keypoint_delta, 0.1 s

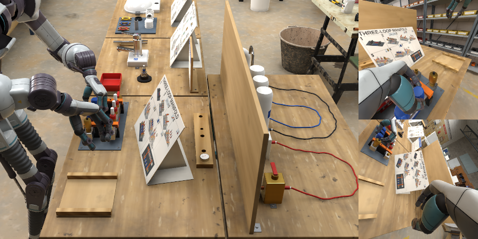R -260 850 1127, 38 88 -29, 56 3 83, 36, tips 21 30 153, 30 86 155, 5 87 155. L -391 1078 1640, -25 86 -44, -87 0 49, 31, tips 21 -31 153, 30 -82 154, 5 -82 154. Base. Camera 1185, 0 56 83, 100 -1 0

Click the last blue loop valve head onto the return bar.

R500500500503500504497499497t500500500m500499500 L499506500513500494487500508t500483496i499508498m500508497 B500500500
